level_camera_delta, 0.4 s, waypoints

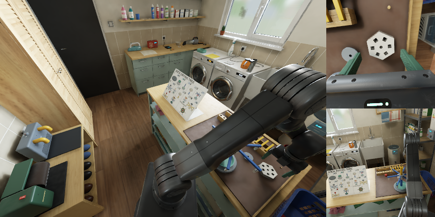R 585 629 235, 0 100 0, 44 0 -90, 90. Base. Camera 712, 0 68 74, 100 0 0

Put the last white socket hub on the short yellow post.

R501560499500497500500 B500500500
